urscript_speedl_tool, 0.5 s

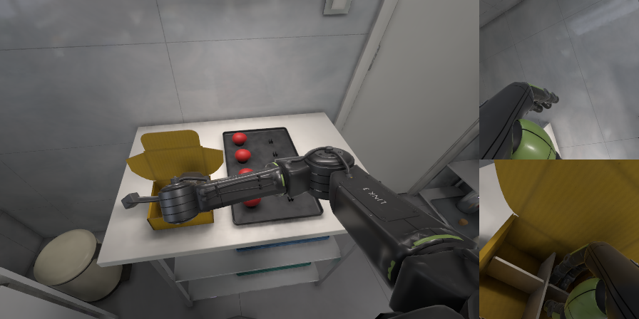R -136 518 342, -4 99 11, -5 -12 99, 20, tips 15 29 125, 23 64 126, 6 63 125, -10 41 60, -22 41 53. L -508 173 58, 50 -11 86, 80 -31 -51, 96, tips 15 12 123, 21 -106 124, 4 -106 125, -13 -107 122, -28 -104 102. Base. Head -13 46. Camera 1374, 0 72 69, 100 0 0

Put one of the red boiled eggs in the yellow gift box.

speedl(in_tool([0.001, 0.003, -0.017, 0.00, 0.00, 0.00]), a=5) # right
rq_move(208) # right
set_thumb([0.000, 0.006, 0.000]) # right
set_index([0.000, -0.008, -0.001]) # right
set_middle([0.000, 0.000, 0.000]) # right
set_ring([0.000, 0.000, 0.005]) # right
set_little([0.001, -0.004, 0.010]) # right
speedl(in_tool([0.000, 0.000, 0.000, 0.00, 0.00, 0.00]), a=5) # left
rq_move(0) # left
set_thumb([0.000, 0.000, 0.000]) # left
set_index([0.000, 0.000, 0.000]) # left
set_middle([0.000, 0.000, 0.000]) # left
set_ring([0.000, 0.000, 0.000]) # left
set_little([0.000, 0.000, 0.000]) # left
set_base([0.000, 0.000, 0.000])
set_head([0.00, 0.00])
